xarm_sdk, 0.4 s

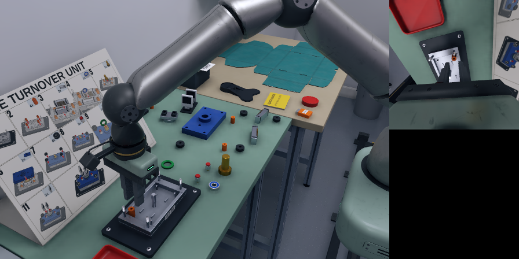R 533 373 931, 0 0 -100, 99 -15 0, 21. Base. Camera 157 808 1467, 39 -74 -54, -88 -48 1
arm.set_servo_cartesian([533.5, 372.6, 930.9, 179.8, 0.0, 81.3])
arm.set_gripper_position(161)
base.move(0.0, 0.0, 0.0)

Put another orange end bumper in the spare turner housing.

arm.set_servo_cartesian([518.1, 284.3, 951.7, 180.1, 0.2, 75.7])
arm.set_gripper_position(254)
base.move(0.0, -0.2, 0.0)
